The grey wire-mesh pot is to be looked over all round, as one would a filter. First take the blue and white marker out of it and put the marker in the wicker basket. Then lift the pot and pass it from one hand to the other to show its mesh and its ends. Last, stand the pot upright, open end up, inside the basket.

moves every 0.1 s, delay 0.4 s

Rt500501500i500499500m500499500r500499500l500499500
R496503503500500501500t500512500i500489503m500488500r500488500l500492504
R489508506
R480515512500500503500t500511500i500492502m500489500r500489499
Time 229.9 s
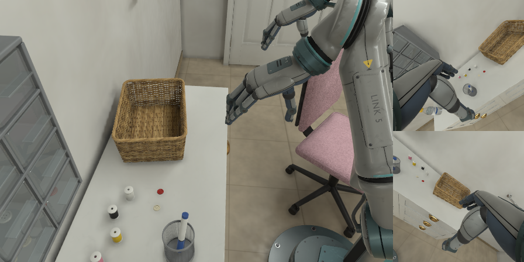C544 R565603445499600500401499511093t515490622i521603619m504605623r487605619l472601598e652591493 L531593356501600499599499489093t515510622i521397619m504395623r487394619l472398598e581613306

R472521517501500504500t500511500i500491502m500489500r500490499l501495502
R467525521501501505500t500505500i500489501m500499500r500492500l501493503
R462528523500501506500t501519499i499483501m500497500
R461529523500500507500t500501500i500498500m500497500l500499500
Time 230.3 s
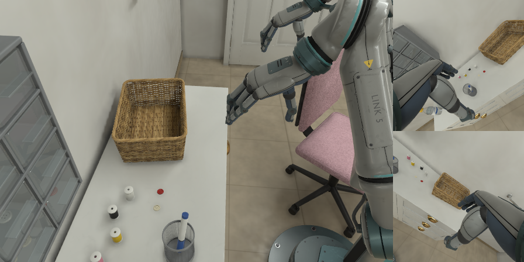C544 R562605447498600500401497511079t515500622i521594622m504595623r488594620l472595602e651592494 L531593356501600500599499489093t515510622i521397619m504395623r487394619l472398598e581613306

R461530524501500507500t500499500l500498501
R462529524501501506500t500497500i500502500m500499500
R461530524501501506500t501517497i500491500m500496499
R461529523501501507500t500501500i500499500m500499500
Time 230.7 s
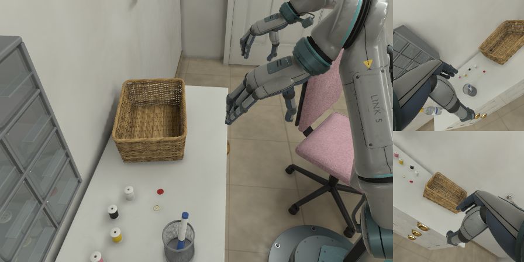C544 R546616456490599501401490512056t515514622i521580623m504589623r488586619l472588605e646598498 L531593356501600500599499489093t515510622i521397619m504395623r487394619l472398598e581613306

R461529523501500507500t500496500i500504500
R461529524501500506500
R461529524501501506500
R460530523501501507500
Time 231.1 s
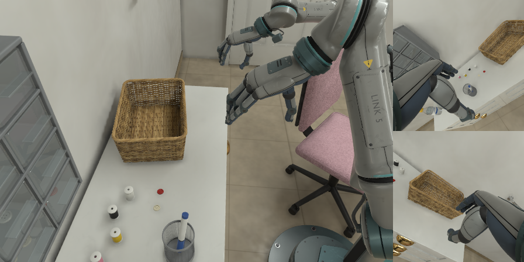C544 R529629467481598503403481512048t516519621i521579623m504585623r488585620l472586605e639605501 L531593356501600499599499489093t515510622i521397619m504395623r487394619l472398598e581613306

R459530522500501507500
R461529517500501506500
R465527509501500504500
R471522503501500503500
